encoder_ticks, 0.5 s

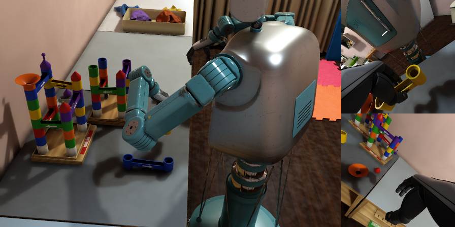R joints 69 73 -69 127 62 -55 28, 460 -251 899, 0 0 -100, 87 50 0, 57, tips 15 11 124, 21 82 126, 4 83 126. L joints 43 37 -45 113 88 -98 -73, 341 139 824, 1 0 -100, 69 73 0, 20, tips 15 -27 124, 21 -61 126, 4 -62 125. Torso joints 256. Base. Camera -381 1066 1663, 50 -66 -57, -78 -63 4
2836,2874,1267,3492,2748,1419,2371,57,15,11,124,21,82,126,4,83,126,2543,2468,1535,3331,3050,931,1216,20,15,-27,124,21,-61,126,4,-62,125,256,0,0,2048

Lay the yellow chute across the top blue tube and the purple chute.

2835,2874,1267,3492,2748,1419,2371,57,15,10,124,21,82,126,4,83,126,2701,2395,1594,3265,3083,916,1460,5,16,-38,122,21,-53,123,4,-60,124,256,0,0,2048
